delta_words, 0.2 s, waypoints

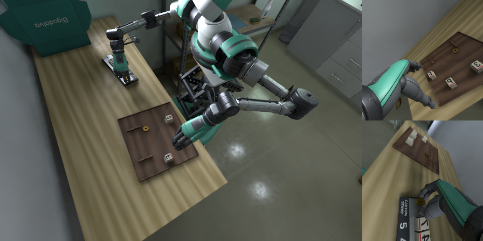R -239 739 689, 1 100 0, 22 0 -97, 20, tips 14 30 124, 24 65 125, 6 64 124, -10 40 62, -21 39 56. L 83 611 280, 0 100 1, 92 0 40, 96, tips 15 12 123, 21 -106 124, 4 -106 125, -13 -107 122, -28 -104 102. Base. Camera 786, 8 86 50, 100 -9 0

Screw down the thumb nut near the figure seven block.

R right 1 near 2 cw 29 close 15t502514496i499494498m500493497r500500498l500500498 L right 0 B500500500
